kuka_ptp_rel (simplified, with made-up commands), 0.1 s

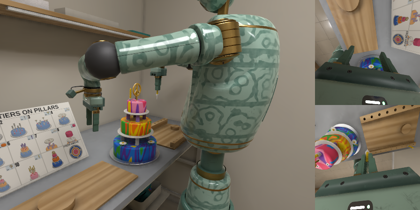R joints 66 66 -60 131 129 -125 122, 337 -279 1143, 1 0 -100, -27 -96 0, 8. L joints 78 33 -91 89 107 -98 -44, 485 168 1031, 1 2 -100, 76 -65 0, 76. Torso joints 475. Base. Camera 53 824 1292, 24 -95 -21, -96 -26 6

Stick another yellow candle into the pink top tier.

R: PTP_REL {A1 3.82, A2 -3.62, A3 -2.44, A4 0.06, A5 2.34, A6 -1.10, A7 4.94}
R: GRIP(0.0)
L: PTP_REL {A1 -0.01, A2 -0.02, A3 0.01, A4 -0.05, A5 0.01, A6 0.00, A7 -0.03}
